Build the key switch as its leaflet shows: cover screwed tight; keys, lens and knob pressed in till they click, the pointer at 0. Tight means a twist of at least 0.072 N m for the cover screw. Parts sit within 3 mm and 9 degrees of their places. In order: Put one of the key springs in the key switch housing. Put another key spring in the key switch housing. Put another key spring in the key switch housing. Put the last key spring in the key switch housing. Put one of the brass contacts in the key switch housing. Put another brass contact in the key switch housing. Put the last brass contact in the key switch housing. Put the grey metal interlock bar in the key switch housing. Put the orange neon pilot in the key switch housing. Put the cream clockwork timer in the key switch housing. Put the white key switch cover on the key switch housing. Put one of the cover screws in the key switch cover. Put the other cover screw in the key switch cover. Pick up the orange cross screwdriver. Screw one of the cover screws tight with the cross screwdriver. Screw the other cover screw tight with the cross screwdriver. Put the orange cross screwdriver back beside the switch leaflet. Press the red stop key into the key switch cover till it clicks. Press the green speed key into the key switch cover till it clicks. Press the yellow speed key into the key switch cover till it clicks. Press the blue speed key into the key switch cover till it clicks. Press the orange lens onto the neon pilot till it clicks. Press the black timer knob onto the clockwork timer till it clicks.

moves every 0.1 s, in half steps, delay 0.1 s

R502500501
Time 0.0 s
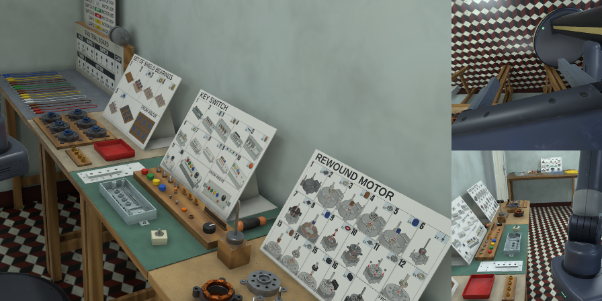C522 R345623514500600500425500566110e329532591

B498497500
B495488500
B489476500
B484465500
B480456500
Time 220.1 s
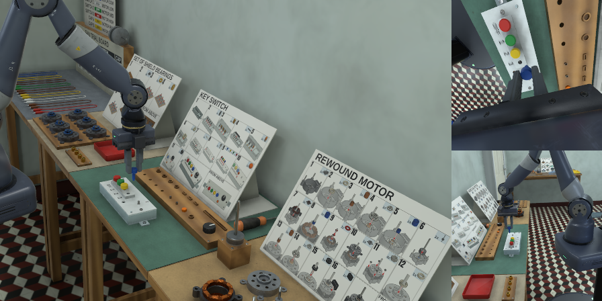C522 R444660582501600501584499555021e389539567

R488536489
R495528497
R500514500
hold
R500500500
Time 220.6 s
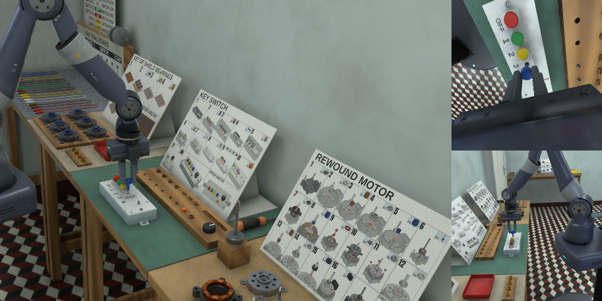C522 R442667580500600500584500555021e393540567

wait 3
R500500500
R500504500
R500508500
R498508499
R498508499
R498510499
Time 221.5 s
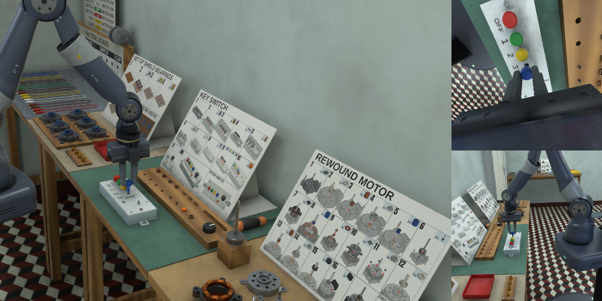C522 R442668580500600500584500555021e394541568

R500510500
R500508500
R500508500
R498510499
R498510499
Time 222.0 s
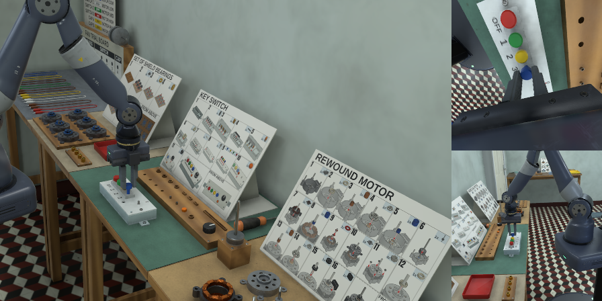C522 R442671580500600500584500555021e396542568

R498510499
R500508500
R500508500
R500508500
R498510499
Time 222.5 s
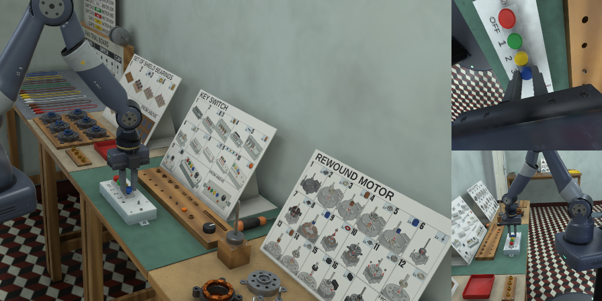C522 R442674580500600500584500555021e398544569

R498512499
hold
R500508500
R500504500
R500498500
R500496500
hold
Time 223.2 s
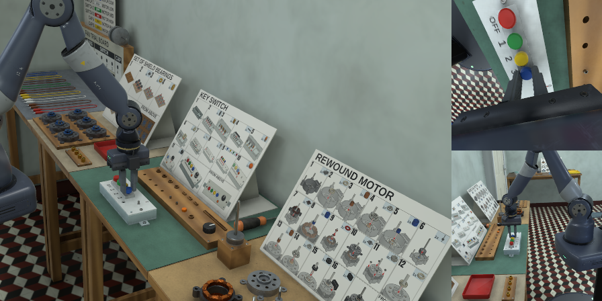C522 R442674580500600500584500555021e398544569

hold
R498500499
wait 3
R500500500500500500511
hold
hold
R498498499
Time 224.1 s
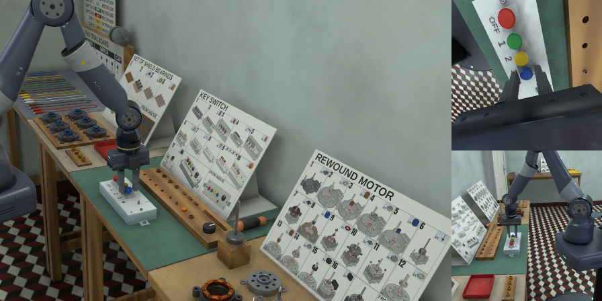C522 R442674580500600500584499555032e398544569

R498494499
R498482499
R504472498
R519466494500500500497
R540470489
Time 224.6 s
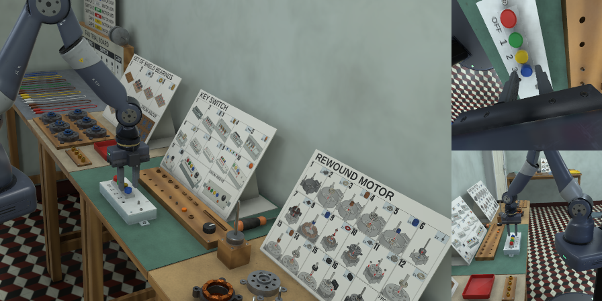C522 R443670580500600500584499555032e396542568

R567482482
R586494476
R597500474
R601500472
R599504472
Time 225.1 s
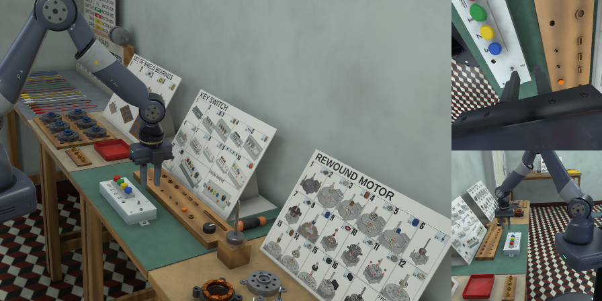C522 R462666574500600500584500555029e403547565

R593512473
R571530480
R545544488
R523540495
R507526497
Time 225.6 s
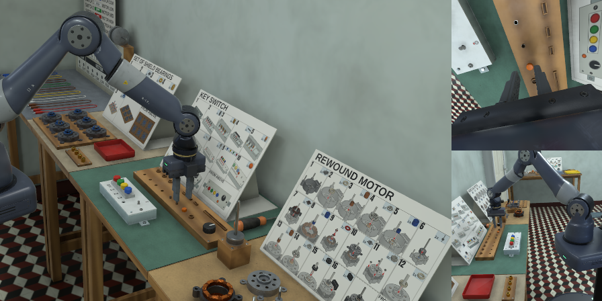C522 R483673568500600500584500555029e418560562

R498512499
hold
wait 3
R499498502
hold
hold
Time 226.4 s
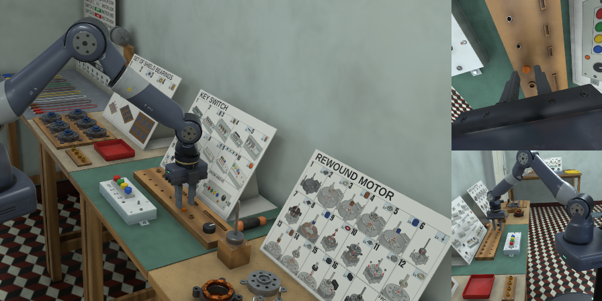C522 R484676568500600500584500555029e420563562

R497506500
R497514500
R498518499
R498516499
R498510499
hold
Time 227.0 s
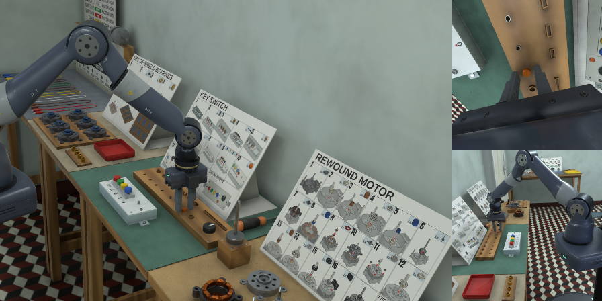C522 R484680568500600500584500555029e421564563

hold
R499498502498500499471
hold
hold
hold
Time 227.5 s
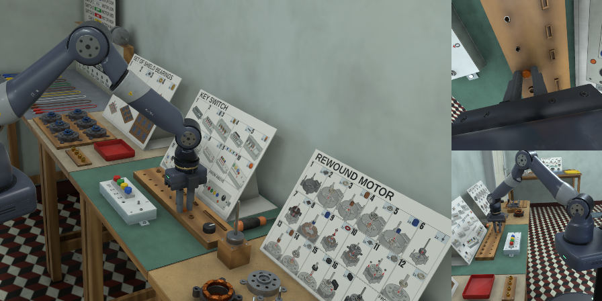C522 R484680568501600499584500555016e421565563

R498496499
R498486499
R497472498
R490452500
R476436503
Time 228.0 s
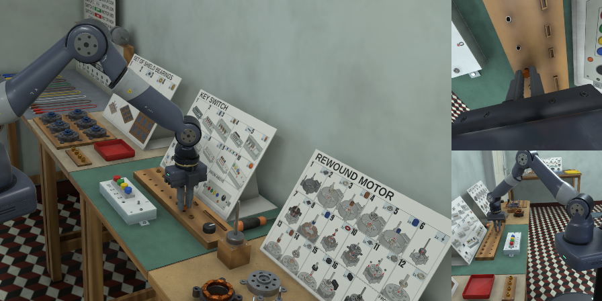C522 R484677568501600499584500555014e420563563

R449440503
R422456503
R404476503
R396492504
R395498506
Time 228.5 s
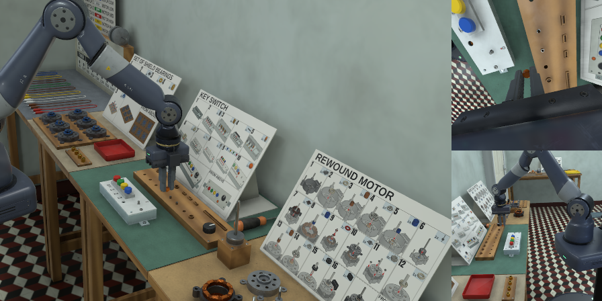C522 R468665569501600499584499555014e406549563

R395500506
R409504504
R427512502
R457530501
R480544500
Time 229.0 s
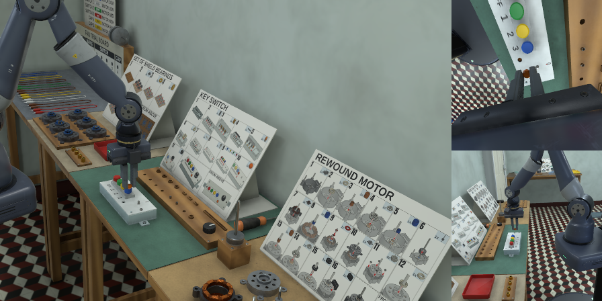C522 R443666571501600499584499555014e392540563

R493542500
R497530500502500501500
R500516500
hold
hold
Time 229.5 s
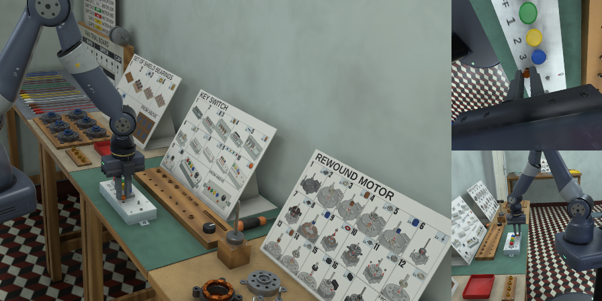C522 R440675571500600500584500555014e398543564

hold
hold
hold
R501500498
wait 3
R499500502
R499504502
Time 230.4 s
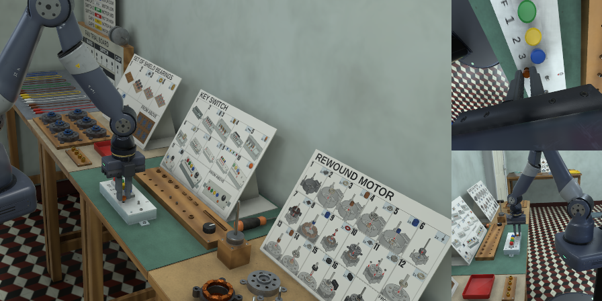C522 R441675571500600500584500555014e398543564

R499508502
R498508499
R498508499
R498508499
R500508500
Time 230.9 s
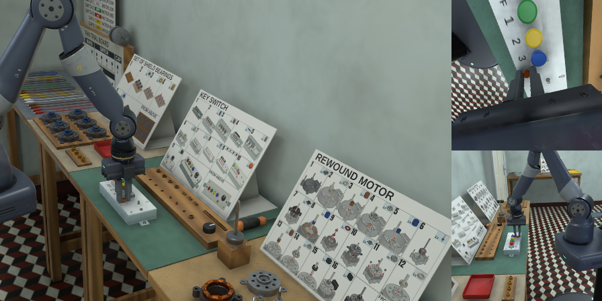C522 R440677571500600500584500555014e400544564

R500510500
R500510500
hold
R500508500
R500502500
R500498500
R500496500
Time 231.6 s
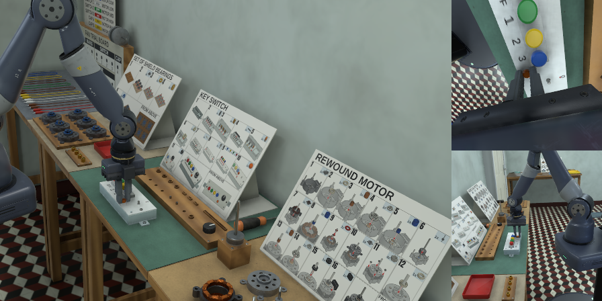C522 R440678571500600500584500555014e400545565

hold
hold
R500500500
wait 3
R500500500500500500510
R500500500500500500508
hold
hold
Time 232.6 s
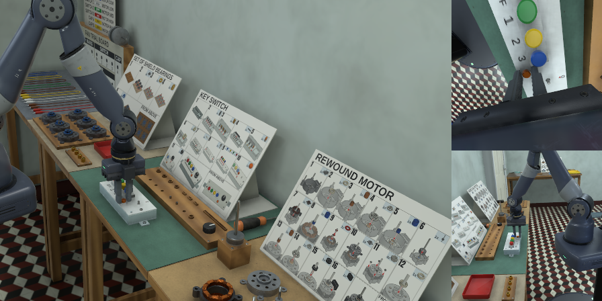C522 R441678571500600500584500555022e400545565

R498496499
R498486499
R500474500
R503460500
R510450497500500500526
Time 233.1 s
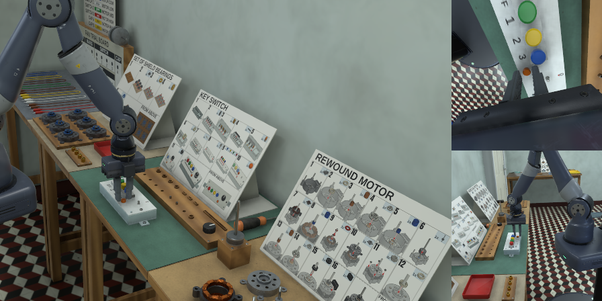C522 R440675571500600500584500555022e398543564

R526462487
R548480478
R570492471500502500500
R584498464
R591500462
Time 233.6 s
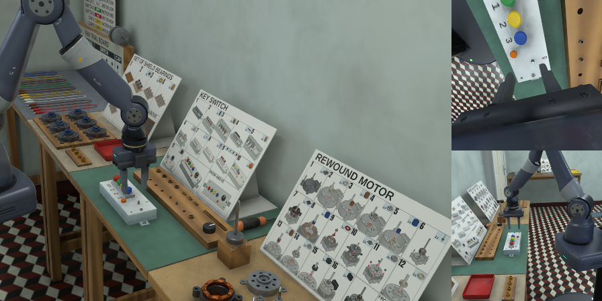C522 R451666566500600500584500554048e397542561

R592498460
R591498462
R592500460498502499500
R592500460
R589498461
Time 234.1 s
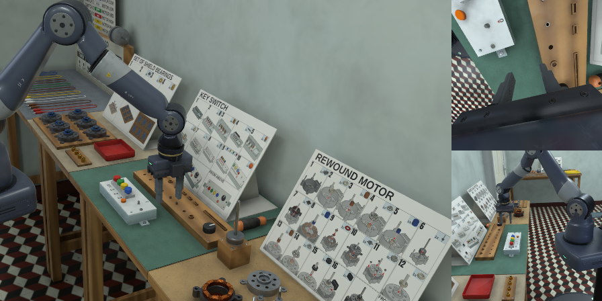C522 R476666555500600500584500554048e412553556

R589500461
R584506464
R568522470
R547534479
R524534490
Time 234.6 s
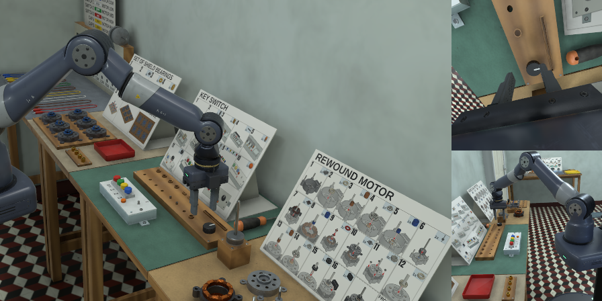C522 R499669545500600500585501553048e425569551

R510524497
R500512500
hold
hold
hold
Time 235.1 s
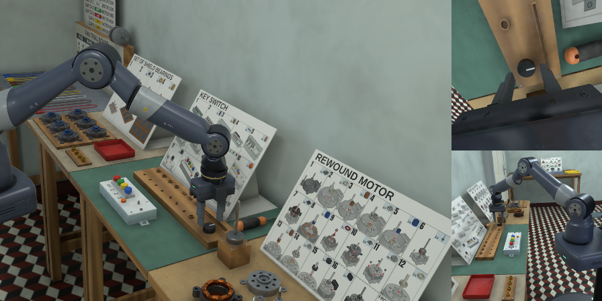C522 R503674544500600499585500553048e428575550

hold
hold
R497498500
hold
R497498500
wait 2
R497510500
R497520500501502498500
R498524499
R498520499500500500500
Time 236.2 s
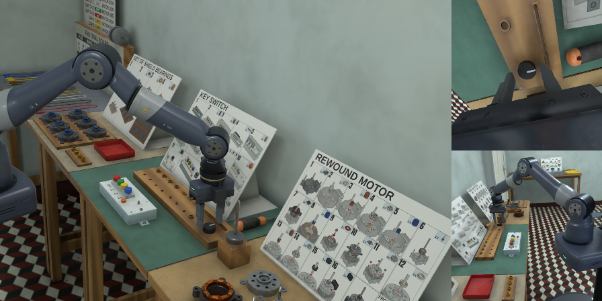C522 R502677544500600500585500553048e429576550

R498512499
hold
hold
R497498500500500500460
R497498500500500500460
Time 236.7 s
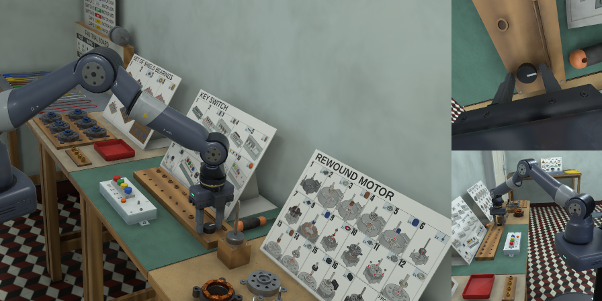C522 R502680544500600500585500553047e430577550

R499498502500500500460
R500498500500500500466
hold
R497486500
R494472501
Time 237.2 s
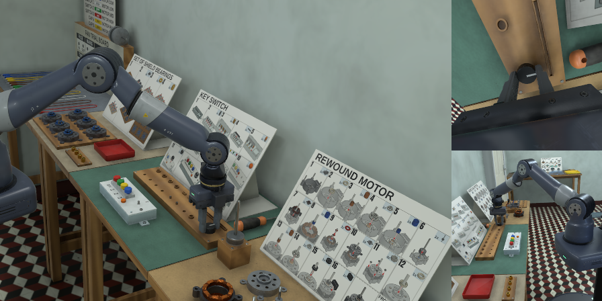C522 R502679544500600500585500553033e430578550

R485450507
R471438513
R447446526
R424466537500498500500
R407484544
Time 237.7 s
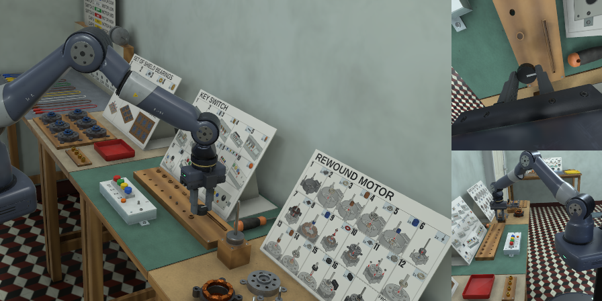C522 R494667548501600500585500553033e423566552

R400494547500498500500
R399500548500496500500
R402500548
R402498548500498503500
R404500545
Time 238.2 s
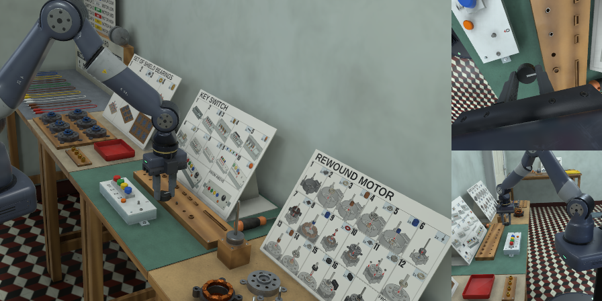C522 R468666561501600499583499555033e408550558

R419514538502498501500
R437526529
R467528516
R488526506
R497516500
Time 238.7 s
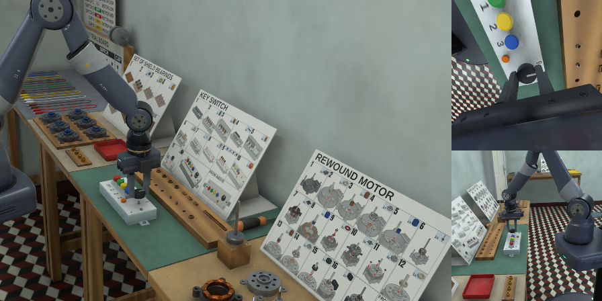C522 R451672569500600500583500556033e401545563

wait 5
R500500500
hold
R500500500
hold
hold
R500500500
R500504500
